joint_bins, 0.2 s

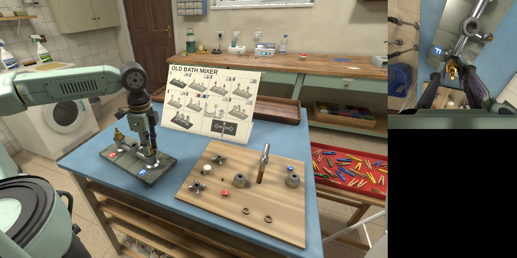R joints -79 110 80 121 68 88 -148, 610 97 103, 0 0 -100, 97 25 0, 25. Torso joints 619. Base. Camera 216 -256 508, 76 35 -56, 40 -92 -4

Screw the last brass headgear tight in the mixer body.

128 127 127 128 129 129 137 0 128 128 128 128
